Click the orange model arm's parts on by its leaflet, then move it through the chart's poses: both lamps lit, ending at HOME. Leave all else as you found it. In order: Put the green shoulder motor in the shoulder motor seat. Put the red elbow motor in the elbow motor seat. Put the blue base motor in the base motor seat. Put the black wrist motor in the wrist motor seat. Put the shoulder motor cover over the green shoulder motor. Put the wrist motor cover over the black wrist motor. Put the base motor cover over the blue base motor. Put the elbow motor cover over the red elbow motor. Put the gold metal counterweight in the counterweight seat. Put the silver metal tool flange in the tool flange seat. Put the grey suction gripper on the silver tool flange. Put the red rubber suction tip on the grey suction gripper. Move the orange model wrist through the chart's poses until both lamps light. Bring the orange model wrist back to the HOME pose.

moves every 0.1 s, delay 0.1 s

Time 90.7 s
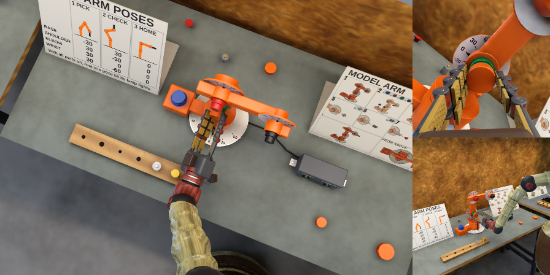C580 R510815316535500594566429475043e503723205

R502498504
R503498504
R503498504
R503498504
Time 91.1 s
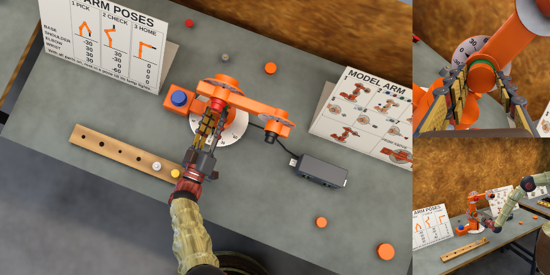C580 R511815319535500594566430475043e503723206

R503498505
R503498507
R504498509
R505498511
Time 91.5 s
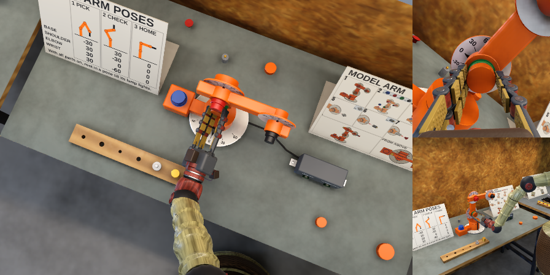C580 R511815319535500594566429475043e504724207

R505499511
R501499500
hold
hold
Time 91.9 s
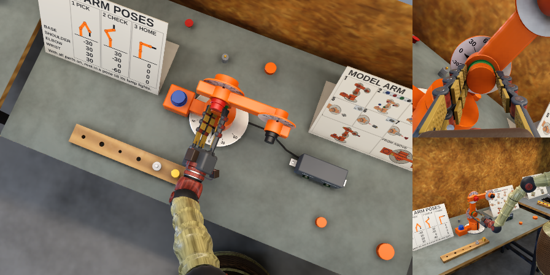C580 R511815320535500594566429475043e504724207

hold
hold
hold
R501498498500500500500
hold
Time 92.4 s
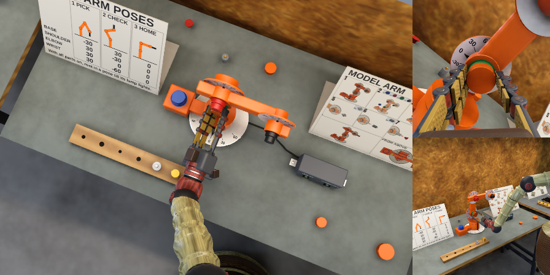C580 R511815320535500594566429475043e504724207

hold
hold
R500498498500500500516
hold
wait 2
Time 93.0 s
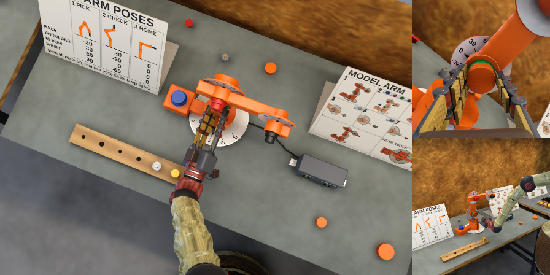C580 R511815320535500594566429475043e504723207

hold
hold
hold
hold
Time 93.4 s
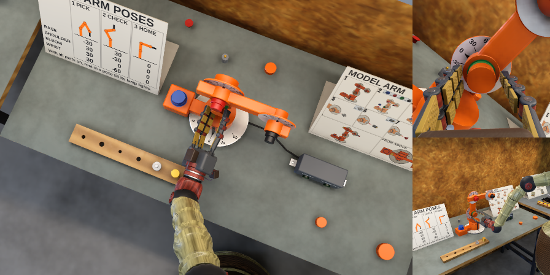C580 R511815319535500594566429475059e504723206

hold
R498498492
R495498483
R494497473499500501500
R495493466497500501500
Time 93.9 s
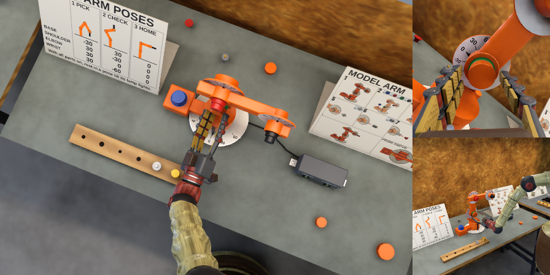C580 R509815315535500594566429475059e503723205

R503489462493501503500
R513484461488502504500
R520481466484504505500
R524482471483505506500
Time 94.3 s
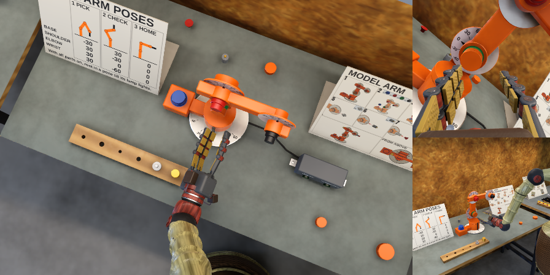C580 R512811300536514592569430484059e504710195

R525483475483506507500
R527483477482506507500
R528482478482507507500
R530482477483508507500
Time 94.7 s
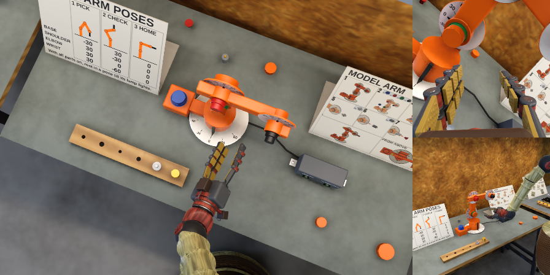C580 R522804290540539583575433496059e512690183

R531483477484509507500
R533484478484509507500
R535485479484510508500
R536487478485510508500
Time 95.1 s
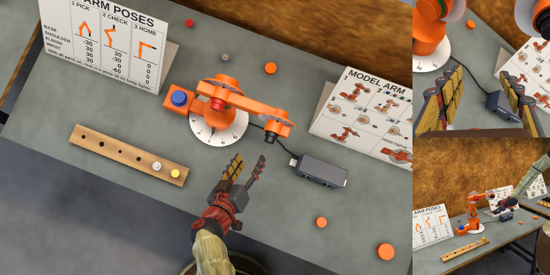C580 R535799280543561567581441501059e519675174

R537489477486511508500
R539491476487512509500
R541494476488513509500
R542498476488513510500
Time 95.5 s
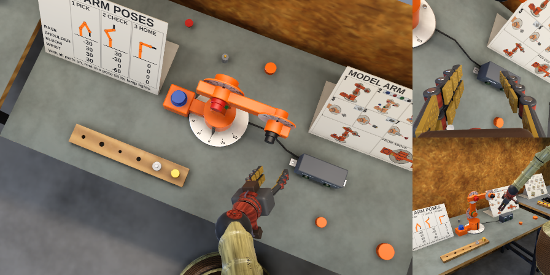C580 R550795271543577547587452499059e525663171

R543504475489513510500
R544508474490513511500
R543513473491513512500
R541517473492512512500
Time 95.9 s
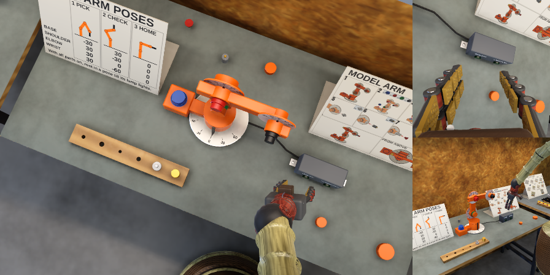C580 R568798261537589527593465489059e532657174

R539523473492512512500
R537528473493512513500
R534533474494511514500
R531537474494511514500
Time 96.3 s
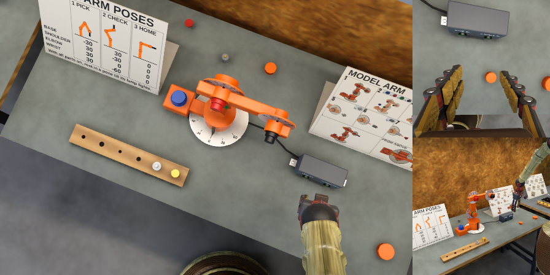C580 R583809250522597511595482476059e544657182

R526539477494509513500
R521540481495508512500
R514538485496506509500
R509534490498503505500
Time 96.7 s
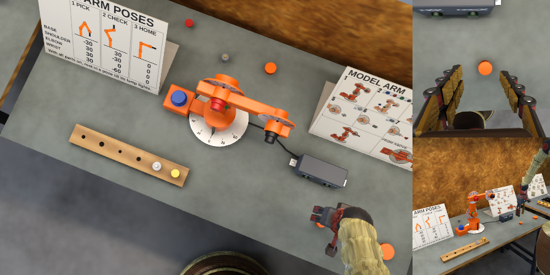C580 R593826242503600502594498465059e560666192

R504526494499501502500
R501519496
R500510498
hold
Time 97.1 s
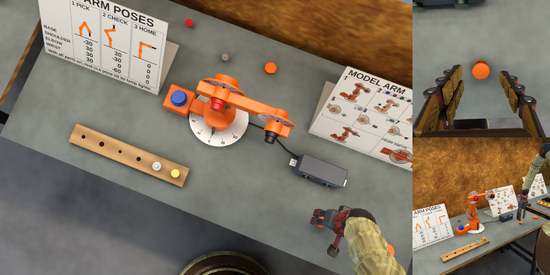C580 R595837240500600500593500463059e568674198

R500499499
hold
hold
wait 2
R498499500
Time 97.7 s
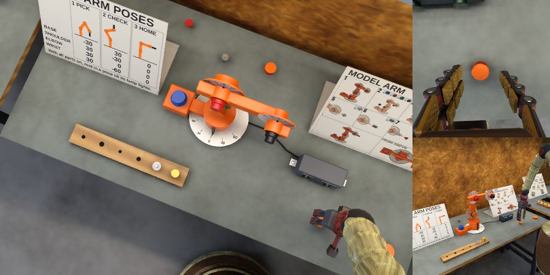C580 R595837239500600500593500463059e568675199

hold
hold
R500498499
hold
R500501498500501500494
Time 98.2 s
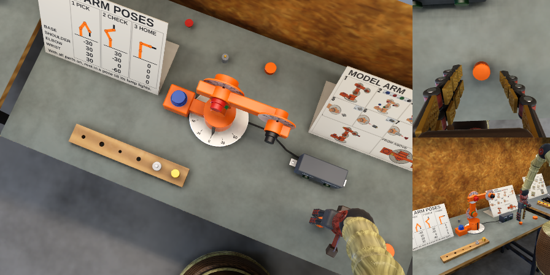C580 R595837240500600500593500463059e568675199

R499508497
R499515496
R499519497
R499518498
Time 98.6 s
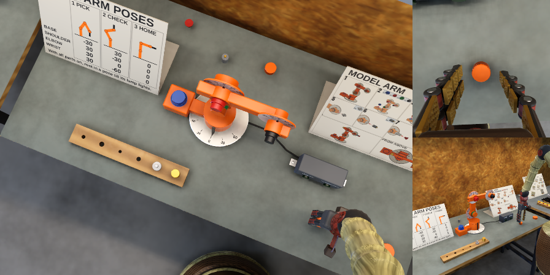C580 R595842239500600500593500463056e569678201

R499514499
R500509499
R500503499
hold
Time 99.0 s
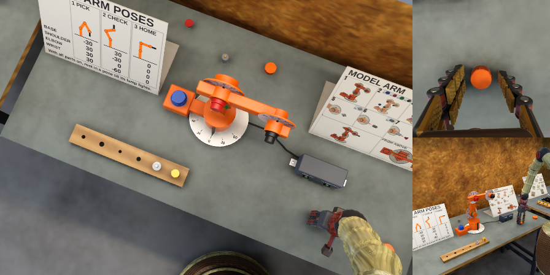C580 R595848239500600500593500463053e572682204

hold
R499498499500500500468
hold
hold
hold
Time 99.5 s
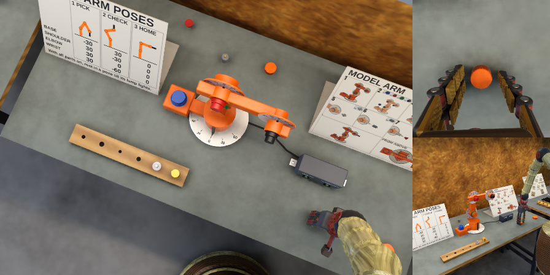C580 R595848239500600500593500463053e572682204

hold
hold
hold
hold
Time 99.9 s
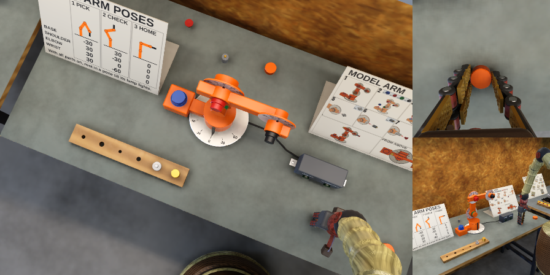C580 R595848239500600500593500463032e572682204

hold
hold
R500495500
R500486500
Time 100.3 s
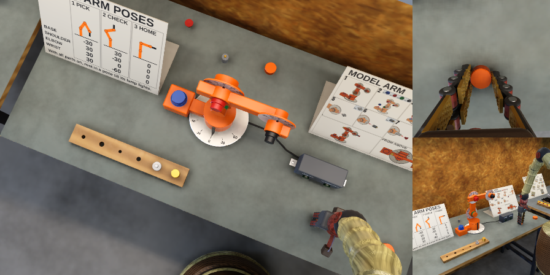C580 R595848239500600500593500463031e572682204

R498475500500498498500
R495466502500497495500
R492462503499495491500
R489462506499492487500
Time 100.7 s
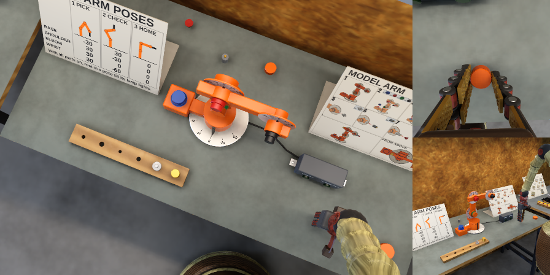C580 R594837239505600500594496465031e567676200

R487463507498489485500
R485464509498488485500
R484465510499488485500
R483466510500487486500
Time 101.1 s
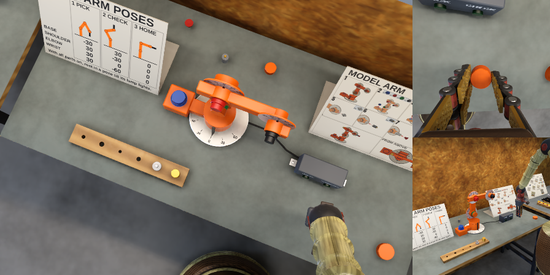C580 R588822243526597501595475480031e552667193

R482467510500486487500
R481468511501485488500e476489484
R481470512503484489500e478490484
R480472514505484490500
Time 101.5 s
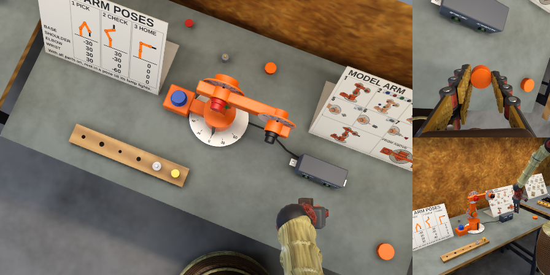C580 R580809248543590509590457499031e539661185

R478475514507484491500
R477477515508484491500
R477480515510485492500
R476485517511485493500
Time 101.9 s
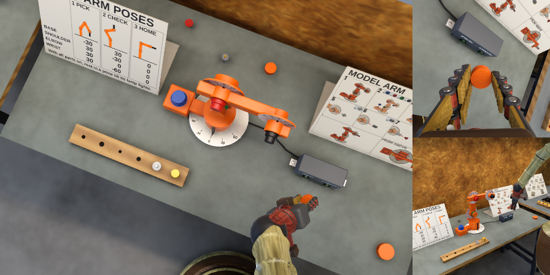C580 R571799255551581529582444514031e532658174

R476489517512486494500
R476491516513487495500
R477492514515487495500
R477491512516488495500
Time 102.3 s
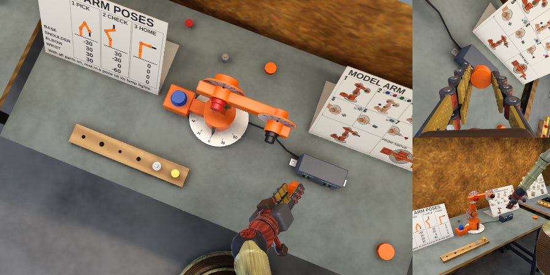C580 R561795262550570552573434519031e528662166

R477490510516488495500
R478487509516489495500
R480485508517490496500e498515488
R482484507518492496500
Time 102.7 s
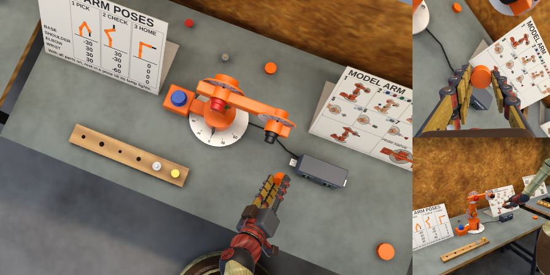C580 R551791267544551573565425513031e527670156

R483483506518493495500
R484482506518493495500
R485481507519494495500
R487481509519495496500
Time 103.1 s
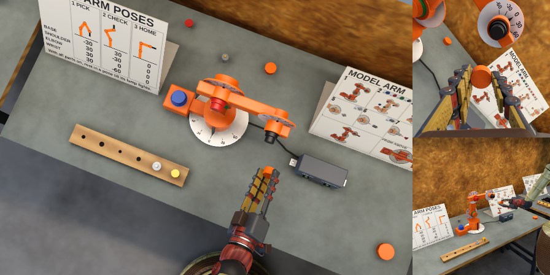C580 R543784270538528588559419500031e526676154

R489482512517496496500
R492483516514497496500e496514522
R496485518511499497500e495509528
R501490518507499498500e497507524
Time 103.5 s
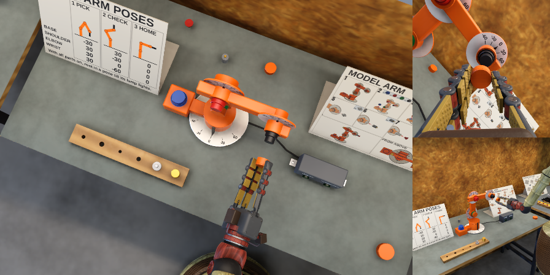C580 R538777276534505594555418485031e524683159

R504494514504500499500e499506515
R504497506
hold
hold
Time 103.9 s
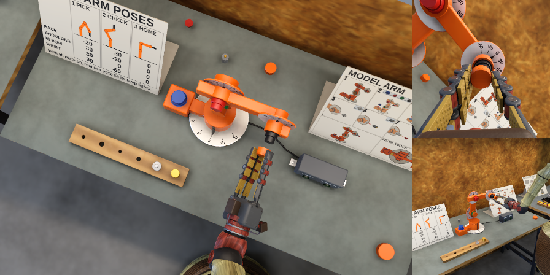C580 R539776282534500594554418480031e524685166

hold
hold
hold
hold
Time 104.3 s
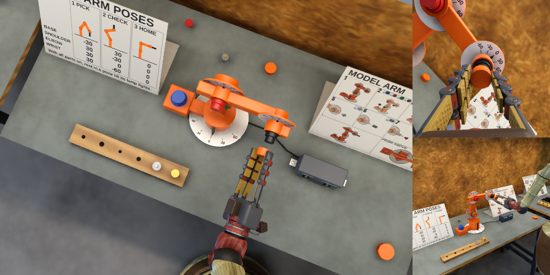C580 R539776282535500594554418480031e524685166

R502498498
hold
hold
hold
R504498505e501499510
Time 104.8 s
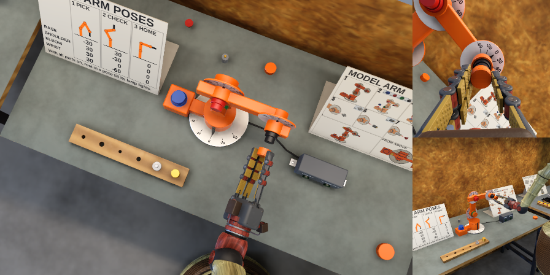C580 R539776282535500594554418480031e524685166

R507498510501499500500e502500513
R507498511
R505500506
R503497504500500500500
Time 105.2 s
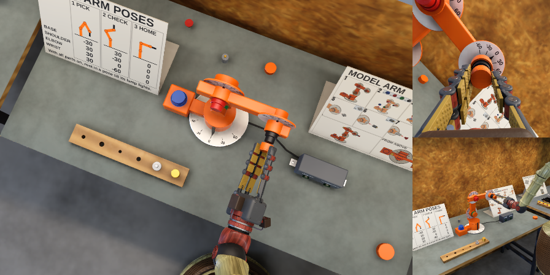C580 R541776285534500594554418480031e524685169

R503498504
R503498506
R503498506
R503498506
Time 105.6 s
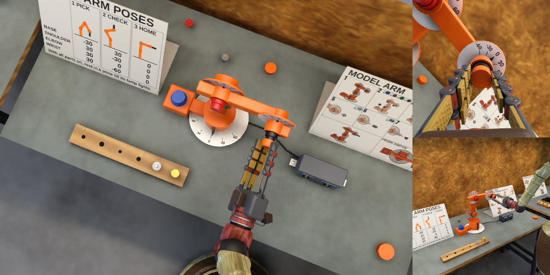C580 R542776288534500594554418480031e525685171

R502498505
hold
R501498502
hold
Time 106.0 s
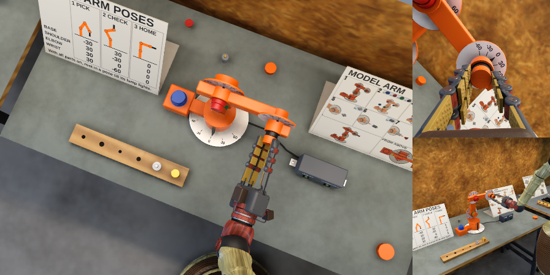C580 R543776290534500594554418480031e525686172

hold
hold
R500498500500500500540
R500498499500500500540
R500498499500500500540
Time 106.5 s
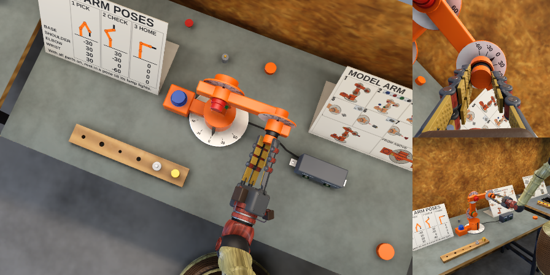C580 R543776290534500594554418480031e525686172

R500498498500500500540
R497498490500500500540
R494498481499500500540
R493494481495501499540
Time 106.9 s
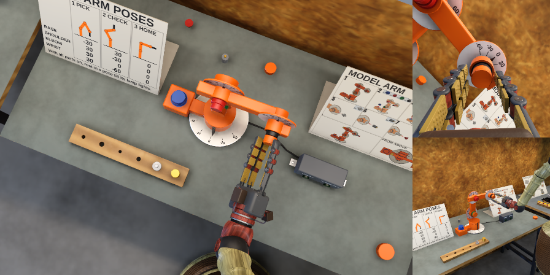C580 R542776288534500594554418481046e525686171

R494490488491502497540
R496488497487504495540
R499490501483505495540
R499490504482505495540
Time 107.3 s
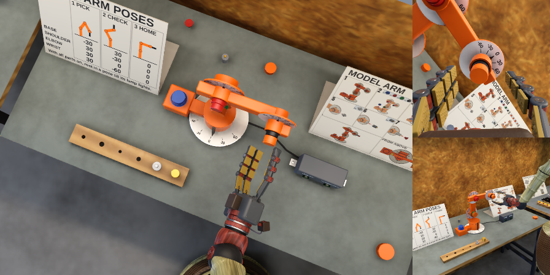C580 R540773284538512592549413491082e524679165

R499490504481504496500
R499491504481504496500
R500490503481505497500
R500490504481505498500
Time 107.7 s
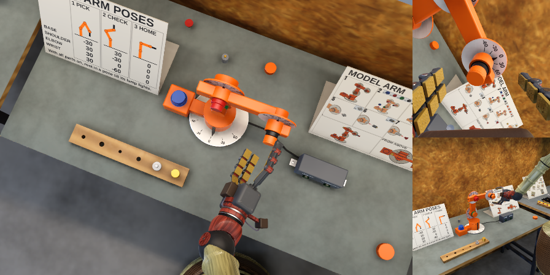C580 R540770286545533583543411512116e523669162

R500489505481504498500
R500490505481503499500
R501490505481502501500
R502490505481502502500
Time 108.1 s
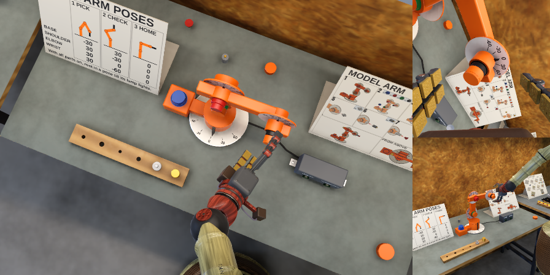C580 R539766288550553568542416535117e522660165

R503490506480501503500
R505492507480500504500
R507494508481499506500
R508496507482498507500
